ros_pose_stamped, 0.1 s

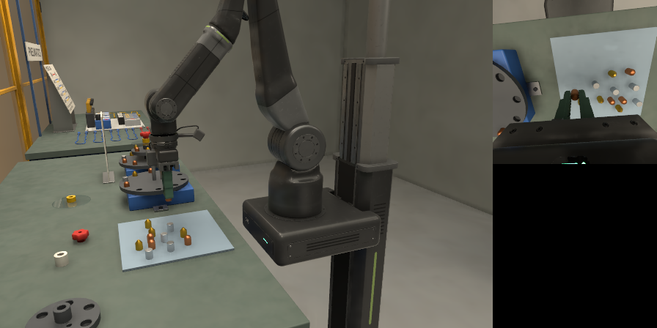R 384 -72 89, 0 0 -100, 0 100 0, 14. Base. Camera 503 847 417, -33 -90 -27, -94 34 -2
pose: {position: {x: 0.3839, y: -0.0716, z: 0.0895}, orientation: {x: 0.001, y: 1.000, z: 0.002, w: 0.002}}
gripper: {position: 0.0140}
base: {forward: 0.0000, left: 0.0000, turn_left: 0.000}

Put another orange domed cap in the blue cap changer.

pose: {position: {x: 0.4069, y: -0.1248, z: 0.1011}, orientation: {x: 0.001, y: 1.000, z: -0.002, w: 0.001}}
gripper: {position: 0.0077}
